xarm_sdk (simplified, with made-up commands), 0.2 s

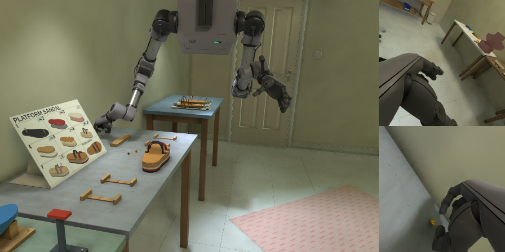R 11 -603 29, -47 -16 -87, 0 -98 18, 10, tips 16 29 108, 22 64 110, 5 44 74, -11 40 66, -27 37 59. L 408 310 352, 84 -29 -45, -22 -95 20, 96, tips 15 12 123, 26 -105 124, 5 -106 125, -16 -106 122, -40 -102 103. Base. Camera 1528 238 526, -95 -20 -26, -21 98 3
right.set_servo_cartesian([11.3, -602.8, 28.6, 168.2, 27.5, -5.6])
right.set_gripper_position(89)
right.move_thumb(15.5, 28.9, 108.4)
right.move_index(22.4, 64.1, 109.5)
right.move_middle(5.0, 43.7, 74.1)
right.move_ring(-11.3, 40.1, 66.3)
right.move_little(-26.9, 37.2, 59.3)
left.set_servo_cartesian([407.9, 310.1, 352.2, 155.7, -60.3, 8.5])
left.set_gripper_position(850)
left.move_thumb(15.0, 12.0, 123.1)
left.move_index(25.9, -105.4, 124.4)
left.move_middle(5.0, -106.2, 125.3)
left.move_ring(-16.1, -106.3, 121.7)
left.move_little(-39.7, -102.0, 103.2)
base.move(0.0, 0.0, 0.0)

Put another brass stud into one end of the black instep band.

right.set_servo_cartesian([4.4, -605.2, 17.7, 167.7, 27.7, -5.8])
right.set_gripper_position(90)
right.move_thumb(15.6, 28.7, 108.5)
right.move_index(22.7, 64.1, 109.5)
right.move_middle(5.0, 43.7, 74.2)
right.move_ring(-11.5, 40.1, 66.3)
right.move_little(-27.2, 37.1, 59.4)
left.set_servo_cartesian([407.4, 309.9, 352.0, 155.6, -60.3, 8.4])
base.move(0.0, 0.1, 0.0)
